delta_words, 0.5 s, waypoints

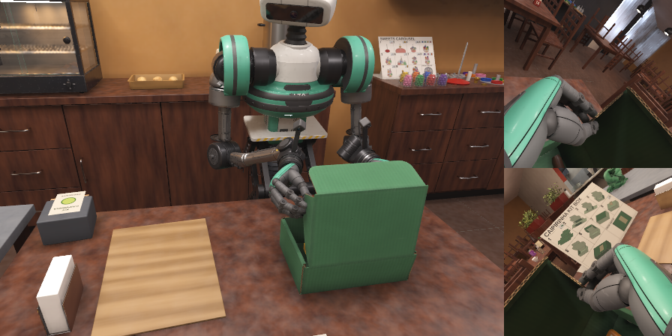R 120 381 612, 49 23 -84, -86 0 -50, 1, tips 16 38 125, 21 54 127, 4 53 125, -12 52 121, -28 50 109. L 351 382 653, -18 24 -96, -98 1 19, 3, tips 15 -36 124, 21 -54 127, 4 -53 125, -13 -53 121, -27 -56 109. Base. Camera 1331, 1 44 90, 100 -2 0

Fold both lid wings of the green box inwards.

R left 14 down 60 away 41 tipnear 3 close 1t498510497i499490496m500497499r500499500 L left 2 down 58 away 44 tipnear 2 close 2t500491497i499511496m500503499r500500500l500500500 B500500500
